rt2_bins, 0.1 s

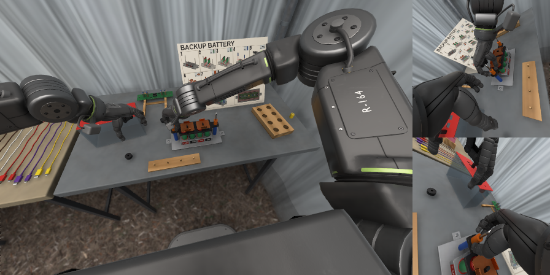R 512 42 95, 4 3 -100, 79 61 5, 21, tips 13 23 104, 20 56 105, 5 57 105, -8 34 53, -18 34 48. L 464 160 157, 0 0 -100, -71 71 0, 68, tips 12 1 104, 20 -80 106, 5 -80 105, -9 -34 55, -18 -33 50. Base. Camera 127 -13 508, 59 -12 -80, -19 -98 0

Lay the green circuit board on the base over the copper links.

0 128 128 134 128 128 128 189 128 128 128 128 128 128 128 128 128 128 128 129 128 128 128 128 128 128 128 128 128 39 128 128 128 128 128 128 128 128 128 128 128 128 128 128 128 128 128 128
